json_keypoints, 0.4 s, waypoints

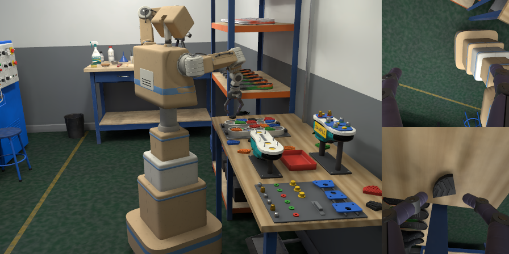R 455 -7 49, 5 20 -98, -96 30 1, 51, tips 0 -34 146, 0 33 147. L 286 374 384, 0 0 -100, 0 -100 0, 126, tips 0 75 146, 0 -74 147. Base. Camera -857 -1842 649, 46 84 -30, 87 -49 -2
{"right": {"points": [448.6, -30.3, 166.1, 489.0, -17.1, 48.4, 421.0, 4.0, 48.9], "thumb": [0.0, -34.3, 145.9], "index": [0.0, 33.5, 146.7]}, "left": {"points": [286.6, 374.2, 504.0, 286.5, 300.9, 384.1, 286.4, 447.0, 383.9], "thumb": [0.0, 74.5, 146.0], "index": [0.0, -74.0, 146.5]}, "base": [0.0, 0.0, 0.000]}

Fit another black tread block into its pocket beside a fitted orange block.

{"right": {"points": [451.0, -27.3, 151.1, 492.5, -14.1, 33.8, 424.6, 7.4, 33.8], "thumb": [0.0, -33.5, 146.0], "index": [0.0, 33.2, 146.3]}, "left": {"points": [286.5, 373.8, 503.9, 286.4, 300.7, 384.0, 286.3, 446.8, 383.9]}}
